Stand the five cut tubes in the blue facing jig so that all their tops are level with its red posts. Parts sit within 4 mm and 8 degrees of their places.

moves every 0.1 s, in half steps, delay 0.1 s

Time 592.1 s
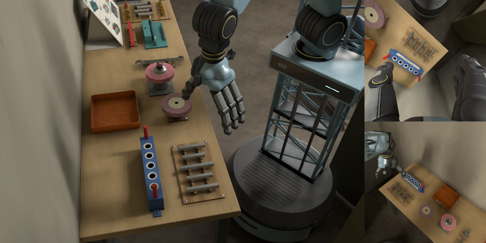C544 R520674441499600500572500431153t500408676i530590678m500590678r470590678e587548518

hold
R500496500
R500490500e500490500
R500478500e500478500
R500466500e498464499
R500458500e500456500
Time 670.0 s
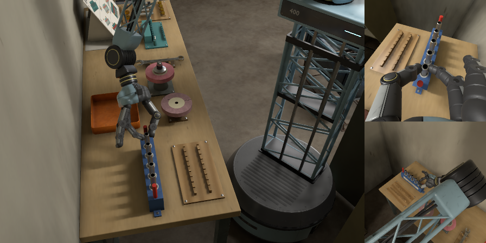C544 R468723463529568432409497458011t500481675i530599675m500515677r470596676e505582545

hold
R500500500
hold
hold
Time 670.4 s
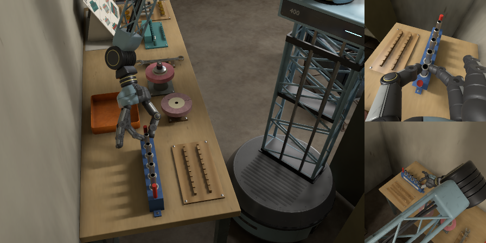C544 R468724463529568432409497458011t500482675i530599675m500515677r470596676e505582545

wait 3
Rt500513495m500479491
Rt500501500m500499500
Rt500499500m500501500
hold
Rt500499499
Rm500500499
Rt500495500i500502499m500504500r500502499
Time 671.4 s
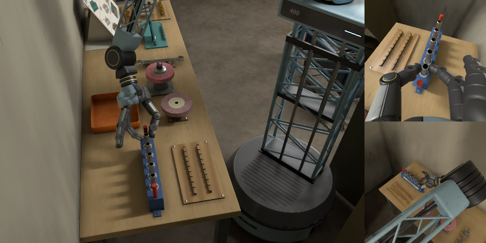C544 R468724463529568432409497458015t500479675i530599675m500518678r470596676e505582545

Rt500492501i500513492m500509500r500515491
Rt500492501i500514491r500521487
Rt500496501i500514491m500505501r500522486
Ri500513490r500514490
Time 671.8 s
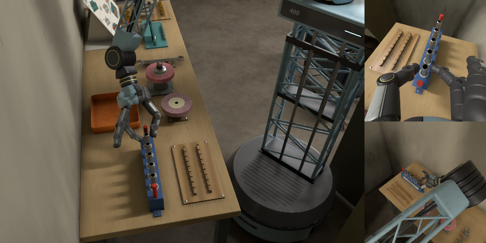C544 R468724463529568432409497458030t500472675i530611668m500525678r470611667e505582545

Ri500511491r500509493
R501490503i500505495m500499500r500505495
R501472504i500505496
R500450513i500503497r500501499
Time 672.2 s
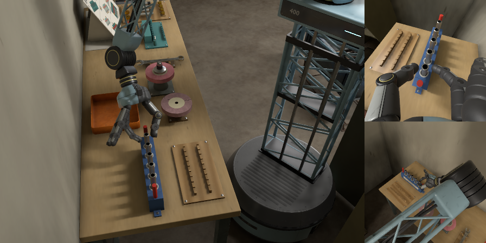C544 R468723463529568432409497458031t500472676i530618663m500526678r470623659e505581546

R502436520r500505496
R509430535i500505496r500505496
R518430553i500503497
R528434566
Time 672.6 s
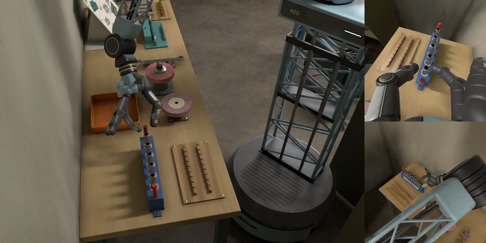C544 R469710468528568432409497459031t500472676i530619662m500526678r470625657e509568551

R532440574i500505496
R531450565i500503497
R523462552
R514478532i500505496
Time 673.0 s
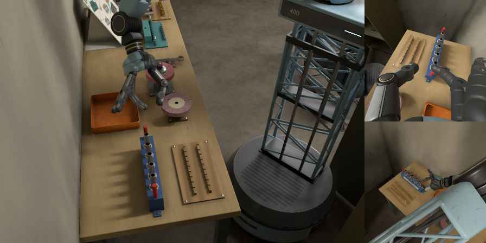C544 R475699482528568432409497459031t500472676i530618663m500526678r470623658e515556560

R506490515i500504497
hold
Ri500505496
Ri500504496
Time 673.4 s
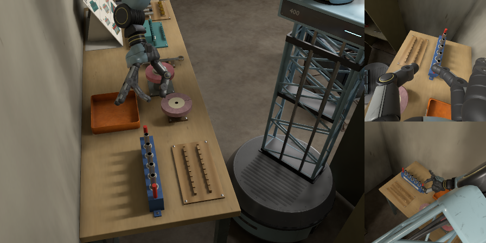C544 R476697485529568432409497459031t500472676i530621661m500526678r470623658e516555561

hold
Ri500503497
Ri500503497
hold
hold
Ri500503497
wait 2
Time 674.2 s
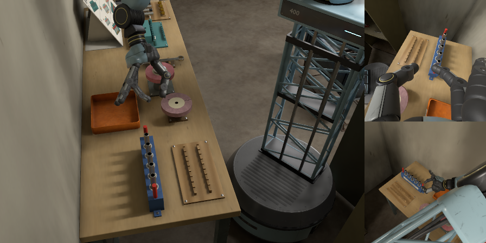C544 R476697485529568432409497458031t500472676i530619662m500526678r470623658e516555561

Ri500503497
hold
Ri500503497
Ri500507494
hold
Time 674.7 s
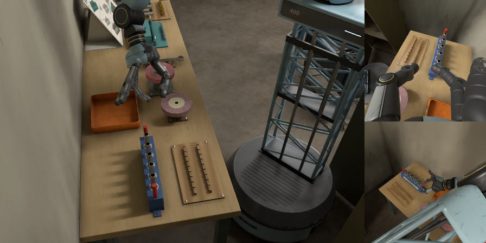C544 R476697485529568432409497458031t500472676i530618663m500526678r470623658e516555561

Ri500508493
Ri500503497
done
